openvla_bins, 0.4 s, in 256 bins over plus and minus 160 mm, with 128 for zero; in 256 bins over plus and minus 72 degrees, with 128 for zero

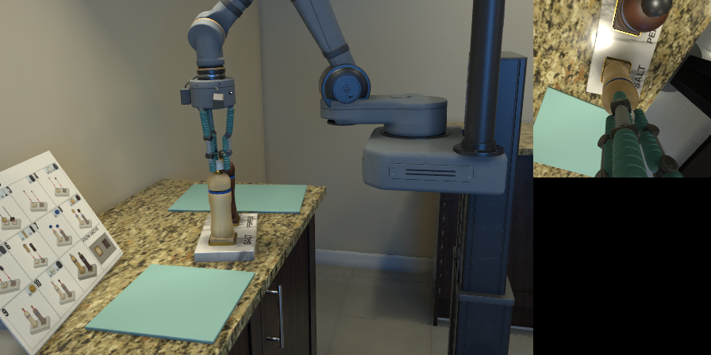R -113 -31 1218, 5 96 27, 56 -25 79, 24. Base. Camera 512, -4 -96 -27

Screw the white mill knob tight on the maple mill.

128 128 128 132 209 151 29 128 128 128
